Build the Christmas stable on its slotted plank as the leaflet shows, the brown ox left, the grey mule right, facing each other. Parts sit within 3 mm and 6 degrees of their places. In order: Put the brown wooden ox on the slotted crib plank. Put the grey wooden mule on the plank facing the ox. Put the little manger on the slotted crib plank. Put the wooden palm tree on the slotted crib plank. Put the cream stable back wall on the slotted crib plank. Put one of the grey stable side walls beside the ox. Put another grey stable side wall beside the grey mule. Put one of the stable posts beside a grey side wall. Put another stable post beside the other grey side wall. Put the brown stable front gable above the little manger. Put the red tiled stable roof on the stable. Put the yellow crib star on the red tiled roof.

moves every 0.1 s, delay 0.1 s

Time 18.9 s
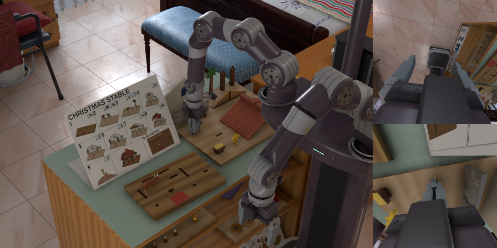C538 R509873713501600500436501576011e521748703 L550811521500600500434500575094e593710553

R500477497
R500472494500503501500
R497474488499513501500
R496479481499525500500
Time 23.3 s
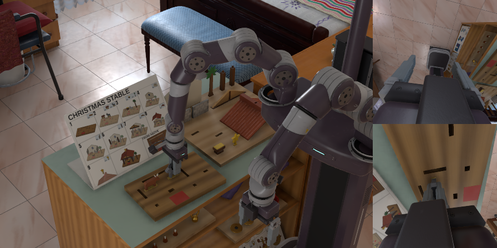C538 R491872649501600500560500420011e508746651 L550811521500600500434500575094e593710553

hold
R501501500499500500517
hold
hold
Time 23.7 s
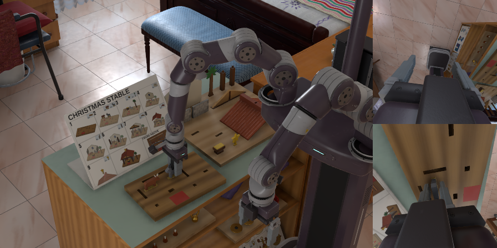C538 R491872649501600499560499420028e508747651 L550811521500600500434500575094e593710553

hold
R502494500
R502488500
R501479500
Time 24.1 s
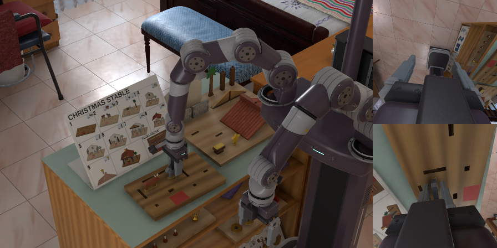C538 R491871649501600499560499420028e508746651 L550811521500600500434500575094e594710553

R501471500
R505469503501498500500
R512475509501494500500
R520485516500486500500
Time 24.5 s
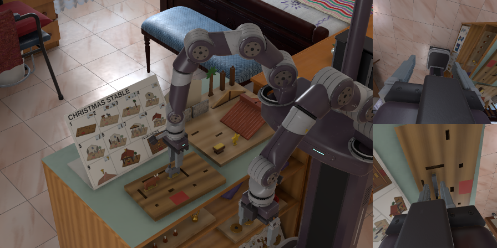C538 R492860650500600500562500421028e511736651 L550811521500600500434500575094e593710553

R527494521500475500500
R529500524500468500500
R530503525501465500500
R530505525501465500500
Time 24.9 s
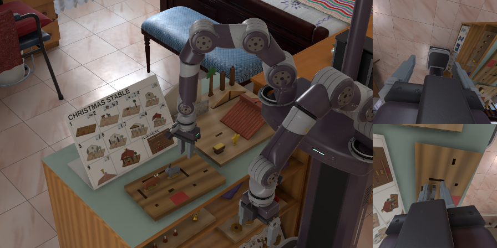C538 R502858659500600500586500449028e514731657 L550811521500600500434500575094e594710553

R531505524500465499500e501504522 Le499501500
R530505524500465499538e501504524
R529505525501465500500e504506524
R529506525501465500500
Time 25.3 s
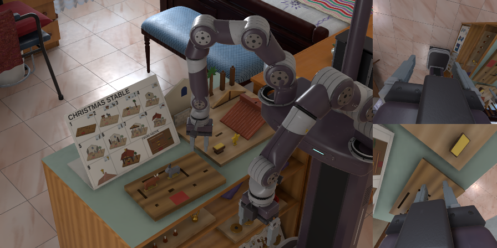C538 R514860669500600499600500499055e516733667 L550811521500600500434500575094e593710553

R530506525501465500500
R530507524501466500500
R530508524501467500500
R526509520501474500500
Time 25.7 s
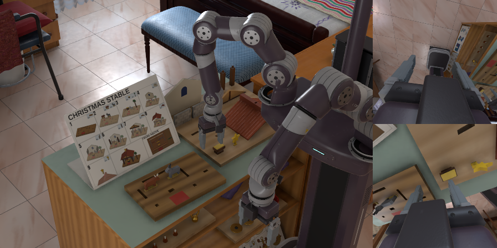C538 R527863679500600499588500547066e519736680 L550811521500600500434500575094e593710553

R518510515501485499500
R510508509501494499500
R505504503
hold
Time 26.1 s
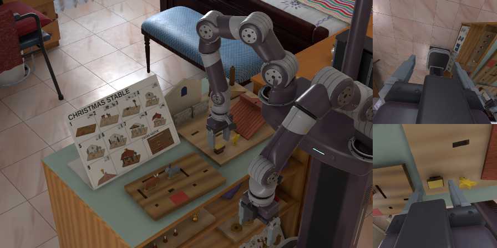C538 R533867684501600499577500564066e522741690 L550811521500600500434500575094e593710553

hold
hold
R501507501
R501516502
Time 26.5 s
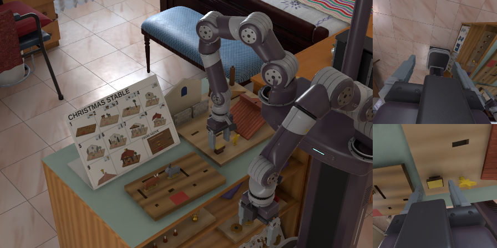C538 R533868684501600500577500564066e522741690 L550811521500600500434500575094e593710553

R501518502
R501514501501500501500
R501507500
hold
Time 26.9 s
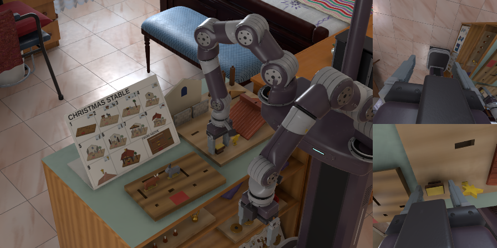C538 R533875685501600500577499564066e521748691 L549811521500600500434500575094e593710553

hold
R501499500500500500460
R501499500500500500460
R501499500500500500460
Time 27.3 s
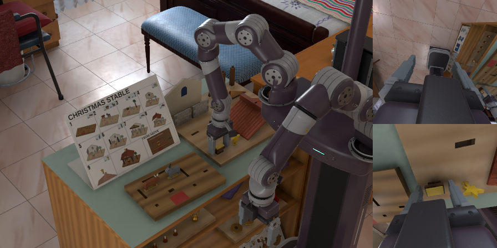C538 R533875684500600500577499564051e521749691 L550811521500600500434500575094e593710553

R501499500500500500460
R501499500500500500490
R501499500500500500490
R501499500500500500490
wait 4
Re497502503
Re491502507
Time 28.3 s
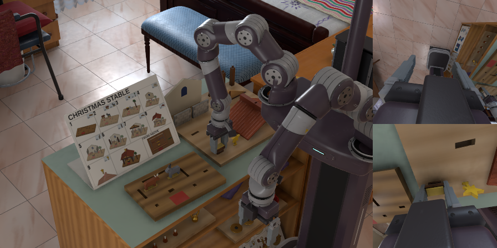C538 R533875685501600500577499564043e521749691 L550811521500600500434500575094e593710553

R501499500e485504509 Le501500500
Re483506510 Le500501500
Re486505509
Re489505507 Le500500500
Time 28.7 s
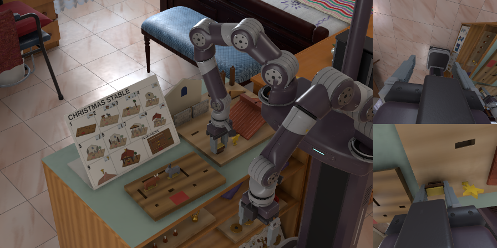C538 R533875685501600500577499564043e516750694 L550811521500600500434500575094e593710553

Re488505507 Le500500500
hold
R501500500e493504504 Le500500501
Re493504505
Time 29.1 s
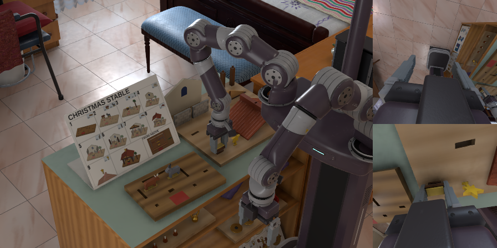C538 R533875685501600500577499564043e512751696 L550811521500600500434500575094e593710553

R501498500
R501493500
R502487499
R501481498500500501500
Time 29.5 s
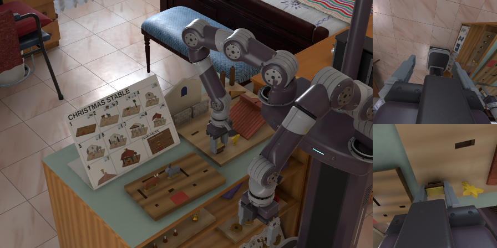C538 R533874685501600500577499564043e510751697 L549811521500600500434500575094e594710553

R499476495499500501500
R495473485
R491475473499501500500
R486483461499501500500e489480444 Le500500499
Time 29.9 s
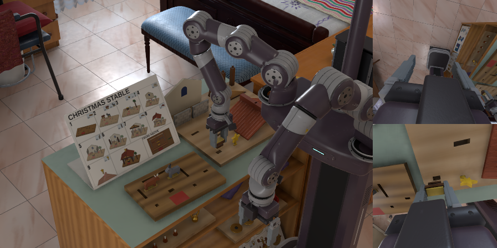C538 R532864682500600500577500564043e511741692 L550811521500600500434500575094e593710553

R482492453
R479498451499501500500
R477501452
R474503455
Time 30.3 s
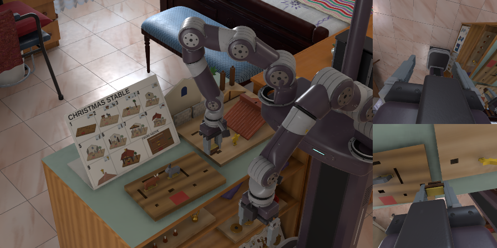C538 R524860664500600500578500563043e506735666 L550811521500600500434500575094e593710553

R471503457499501500500
R466502461
R466502465499501500500
R473501476
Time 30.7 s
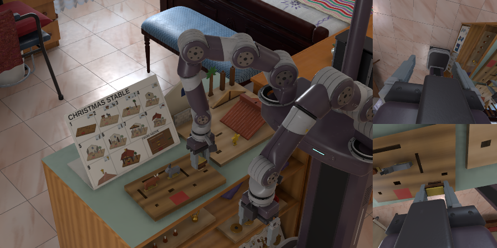C538 R512862647501600501579499562043e506734645 L550811521500600500434500575094e594710553

R481500486
R486500491
R487500491
R488501491500501500500
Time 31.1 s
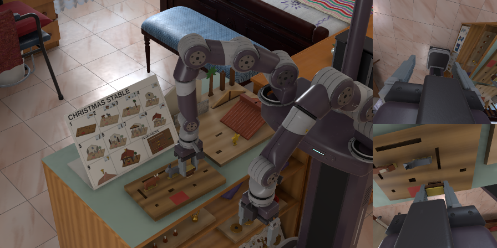C538 R502862639501600500579499561043e507735640 L550811521500600500434500575094e594710553

R487500491
R480502486
R473504481
R474506482500501501500
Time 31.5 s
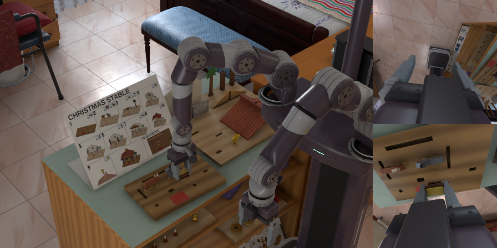C538 R496863635501600500580499561043e507737638 L550811521500600500434500575094e594710553

R483507489
R492505495
hold
R501499500
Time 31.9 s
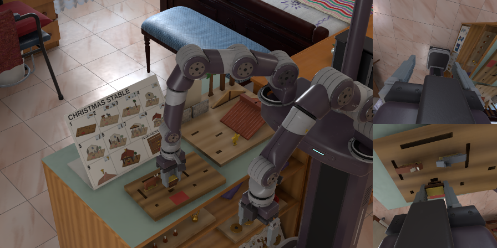C538 R487866629501600501580499560043e506741635 L550811521500600500434500575094e594710553

hold
hold
R501502500501500500500
R501505500
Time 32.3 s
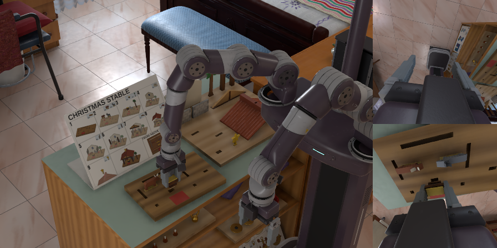C538 R487866629500600500580499560043e506741635 L550811521500600500434500575094e594710553

R501506500
R501505500500499500500
R501505500
R501505500
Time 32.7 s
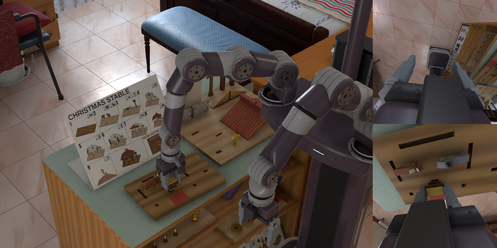C538 R487869629501600501580499560043e505744634 L550811521500600500434500575094e594710553

R501506500
R501506501
R501507500
R501505500
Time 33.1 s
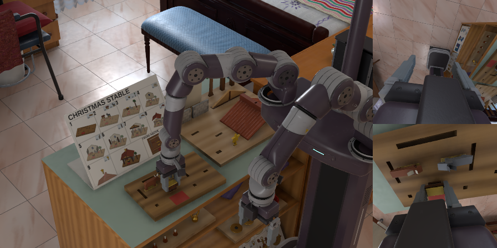C538 R487872629501600501579499561043e505747634 L550811521500600500434500575094e594710553

R501503500
hold
hold
R501502500501500500515
